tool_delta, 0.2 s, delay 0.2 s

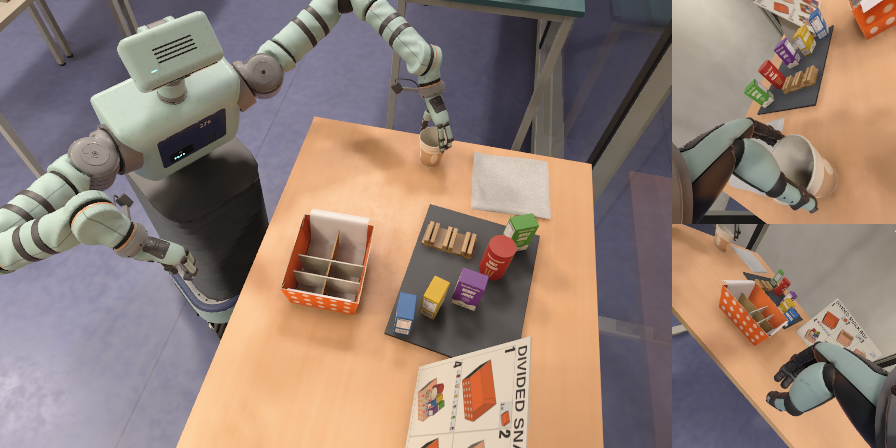R -319 830 470, 0 100 0, 99 0 -17, 14, tips 13 26 104, 17 53 105, 4 53 105. L 241 932 927, 0 100 0, -50 0 86, 76, tips 13 5 105, 18 -85 106, 3 -83 105. Base. Camera 1023, -2 82 57, 100 2 0

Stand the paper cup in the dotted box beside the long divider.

R500500500500500500499t500499500m500500500 L515496467500500500485t500497501i500502501m500501500
